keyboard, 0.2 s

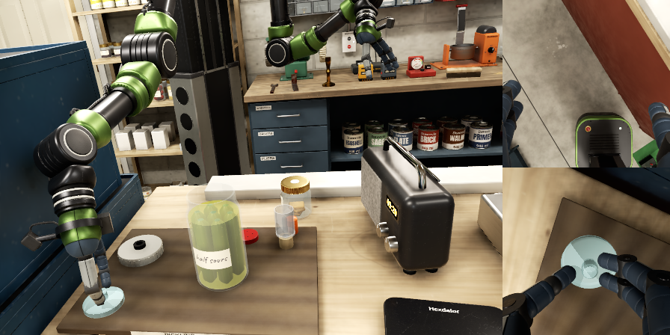R -299 419 534, -1 100 0, -34 0 94, 23, tips 0 -19 145, 12 20 146, -12 20 146. L 373 234 1231, 28 92 -27, -70 0 -72, 126, tips 0 75 145, 12 -74 147, -12 -74 147. Base. Camera 1367, -4 39 92, 100 10 0

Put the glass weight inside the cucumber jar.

R> f1 thumb 0 -3 1 index 0 1 1 middle 0 1 1
